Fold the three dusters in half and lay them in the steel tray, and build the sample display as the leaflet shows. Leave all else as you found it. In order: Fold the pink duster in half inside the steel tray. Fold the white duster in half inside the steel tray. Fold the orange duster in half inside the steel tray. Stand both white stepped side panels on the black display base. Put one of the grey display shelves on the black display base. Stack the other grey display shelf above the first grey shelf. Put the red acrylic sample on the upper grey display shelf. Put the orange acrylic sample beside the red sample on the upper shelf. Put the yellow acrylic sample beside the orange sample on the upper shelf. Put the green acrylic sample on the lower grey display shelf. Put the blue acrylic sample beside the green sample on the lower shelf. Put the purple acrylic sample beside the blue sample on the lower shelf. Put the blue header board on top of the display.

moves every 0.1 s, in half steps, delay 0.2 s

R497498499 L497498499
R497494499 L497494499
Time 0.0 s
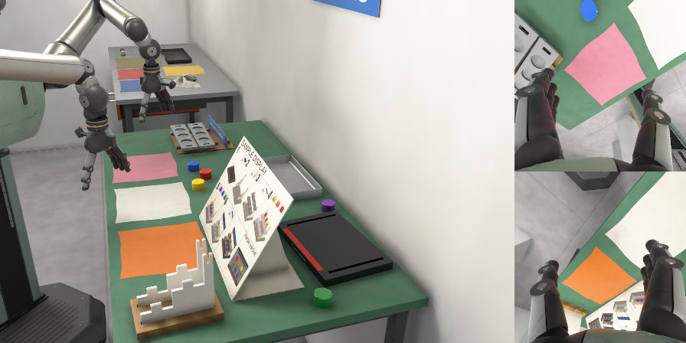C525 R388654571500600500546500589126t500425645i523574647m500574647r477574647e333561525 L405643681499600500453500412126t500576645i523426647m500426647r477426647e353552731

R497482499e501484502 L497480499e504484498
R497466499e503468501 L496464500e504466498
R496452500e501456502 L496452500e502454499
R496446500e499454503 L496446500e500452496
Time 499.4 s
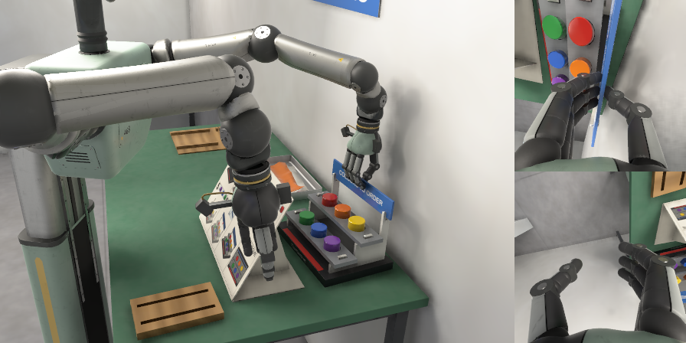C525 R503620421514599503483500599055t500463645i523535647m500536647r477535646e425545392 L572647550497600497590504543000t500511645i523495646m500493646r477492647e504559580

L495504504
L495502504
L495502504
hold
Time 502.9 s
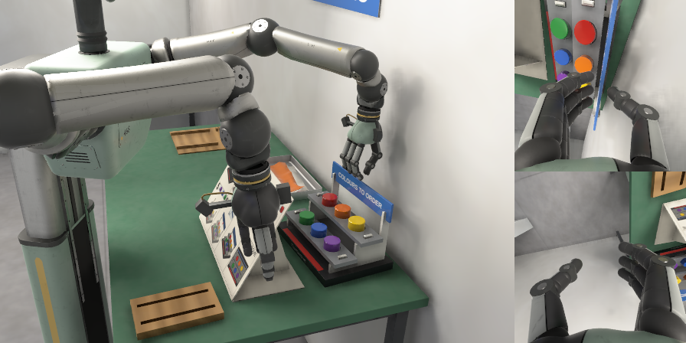C525 R503620421514599503483500599055t500463645i523535647m500536647r477535646e425545392 L571639550497600497590504543020t500520645i523482646m500482647r477482647e503555580

hold
L495500504
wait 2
L489496509t500503500i500496500m500496500r500496500
L478490514501502497500t500507500i500493500m500493500r500493500
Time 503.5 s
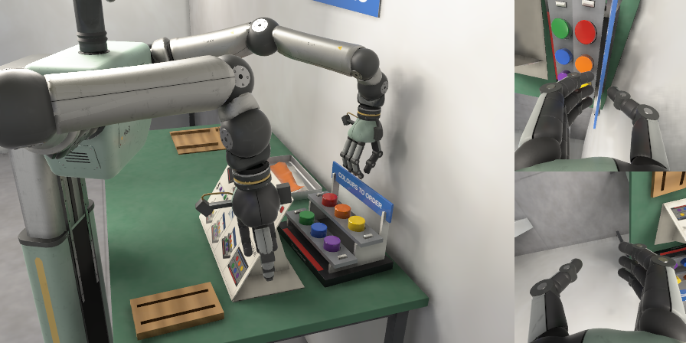C525 R503620421514599503483500599055t500463645i523535647m500536647r477535646e425545392 L572638550497600497590504543020t500520645i523482646m500482647r477482647e503555579

L467480524502502495500t500510500i500490500m500490500r500490500
L455472532504502494500t500512500i500489500m500488500r500489500
L446470540505502491500t500512500i500488500m500488500r500488500
L441470549505500491500t500512500i500488500m500488500r500488500
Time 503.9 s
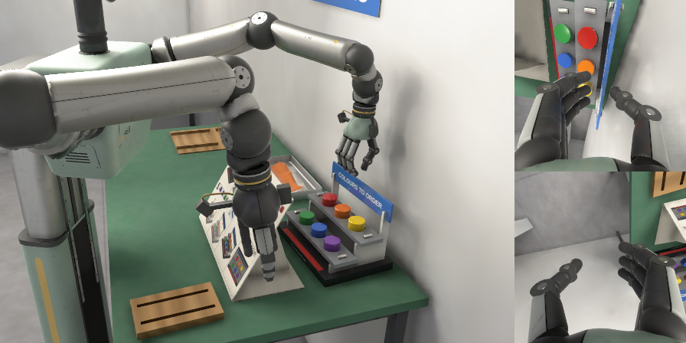C525 R504620421514599503483500599055t500463645i523535647m500536647r477535646e425545392 L569637551498600498590503543027t500523645i523478646m500478647r477478647e502551588

L441474558505500491500t500511500i500489500m500490500r500489500e470470584
L443482563504500494500m500493500e466476579
L445490571504498494500
L447494577504498494500
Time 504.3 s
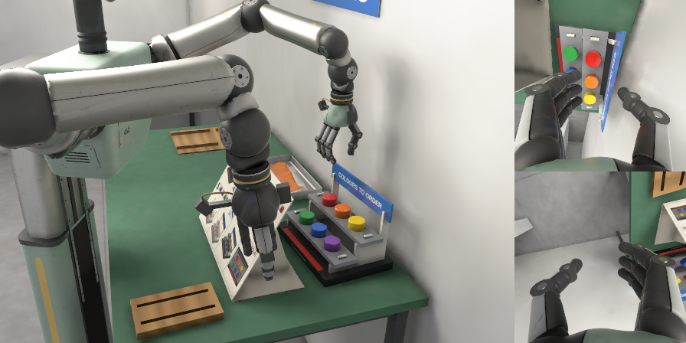C525 R503620421514599503483500599055t500463645i523535647m500536647r477535646e425545392 L556630562506600502591494542057t500538645i523463647m500463647r477463647e496543608

L448496579504498494500
L447498581503498492500
L448498579504498494500e448488568
L447498581504498494500e443488563
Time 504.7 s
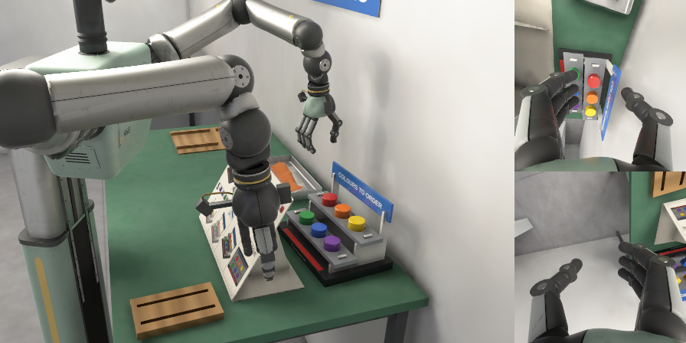C525 R503620421514599503483500599055t500463645i523535647m500536647r477535646e425545392 L545629578511599505590488543065t500542645i523459647m500460647r477459647e487541627

L448498579504498494500e444506565
L449502581504498494500e444522570
L452502582505500496500
L453504579503500497500
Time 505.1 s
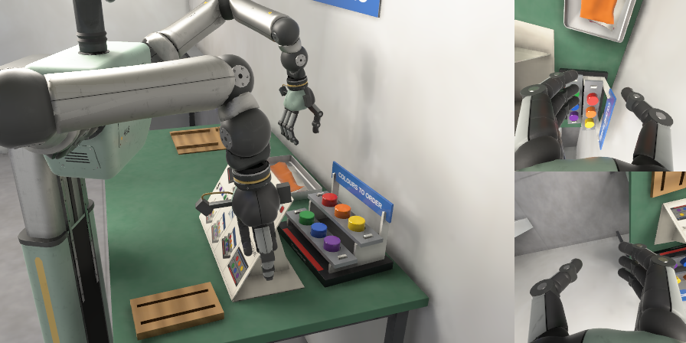C525 R503620421514599503483500599055t500463645i523535647m500536647r477535646e426545392 L535629593516598507588482543065t500542645i523459647m500460647r477459647e474541643

L457504570503500497500
L462502561503500497500e449534543
L472500544503500497500e461518526
L482498528e477506513
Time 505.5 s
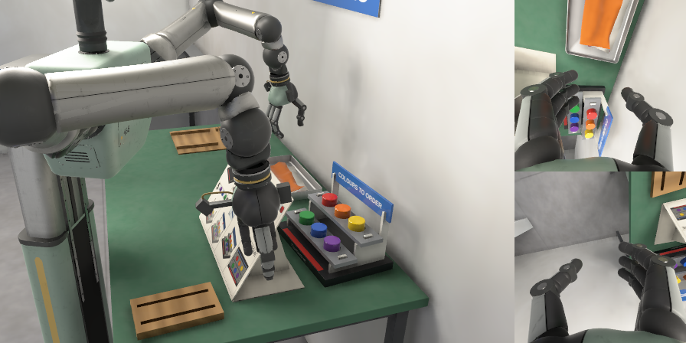C525 R503620421514599503483500599055t500463645i523535647m500536647r477535646e426545392 L524630612520597509587478543065t500542645i523459647m500460647r477459647e461550658

hold
L497500503
hold
hold
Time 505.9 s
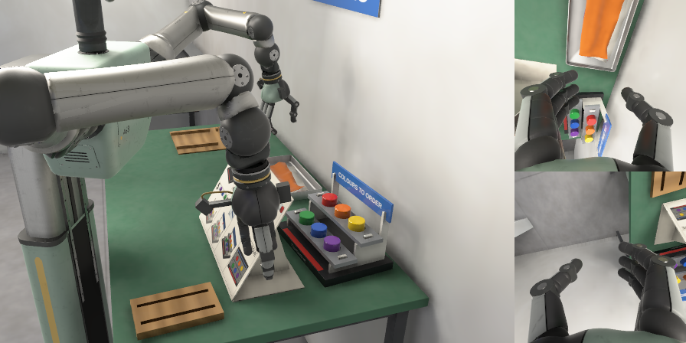C525 R503619421514599502483500599055t500463645i523535647m500536647r477535646e426545393 L520630619522597510587476543065t500542645i523459647m500460647r477459647e454553662

hold
hold
L498496496
hold
L499498498
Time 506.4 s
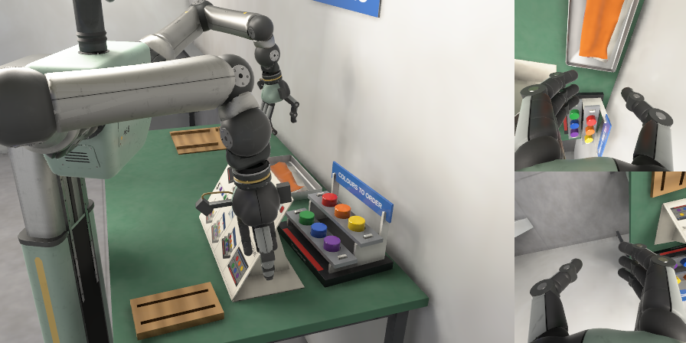C525 R503620421514599502483500599055t500463645i523535647m500536647r477535646e426545392 L520630619522597510587476543065t500542645i523459647m500460647r477459647e454553662

hold
hold
hold
hold
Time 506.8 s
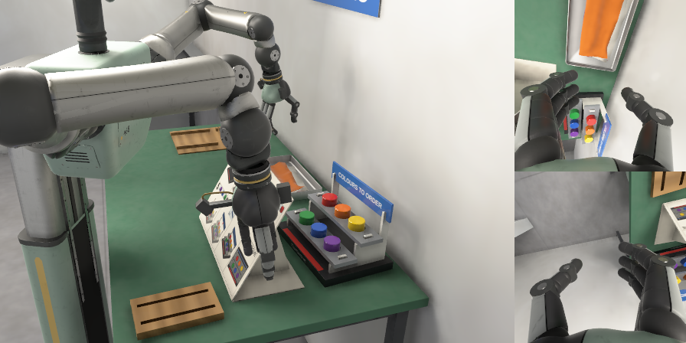C525 R503620421514599502483500599055t500463645i523535647m500536647r477535646e426545392 L521630618522597510587476543065t500542645i523459647m500460647r477459647e454552662

hold
hold
hold
hold
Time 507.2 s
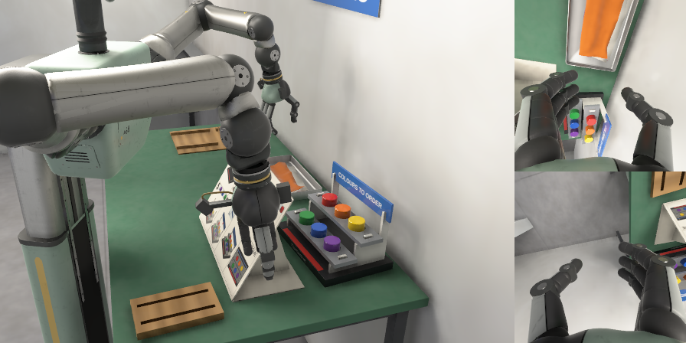C525 R503620421514599502483500599055t500463645i523535647m500536647r477535646e426545392 L520630618522597510587476543065t500542645i523459647m500460647r477459647e454552662

hold
